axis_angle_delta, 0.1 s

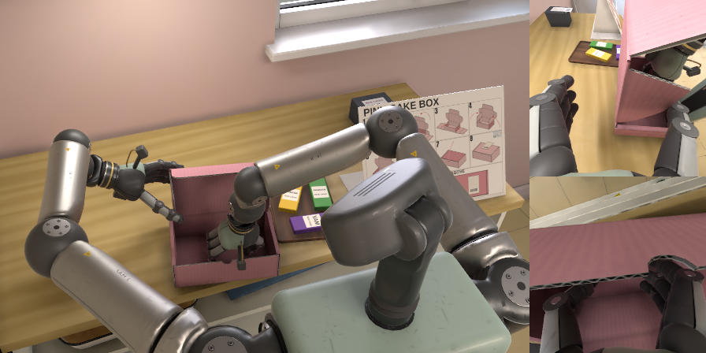R 528 98 883, 29 4 -95, 12 99 8, 58, tips 0 -34 143, 23 44 146, 0 41 146, -23 41 146. L 632 207 1009, -12 -88 -47, -99 13 0, 126, tips 0 81 141, 23 -70 147, 0 -70 146, -23 -69 146. Base. Camera -329 332 1920, 70 -25 -67, -31 -95 3

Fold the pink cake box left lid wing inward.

right position: -0.1 -0.2 -1.1; rotation: -0.80 0.59 0.06 0.3; gripper: 6.7; thumb: 0.0 -0.9 0.2; index: 0.0 -0.3 0.1; middle: 0.0 0.0 0.0; ring: 0.0 0.1 0.0
left position: -0.1 0.4 0.0; rotation: -0.44 0.87 0.21 0.1; thumb: 0.0 -0.2 0.2; index: 0.0 0.0 0.0; middle: 0.0 0.0 0.0; ring: 0.0 0.0 0.0
base: 0.0 0.0 0.0
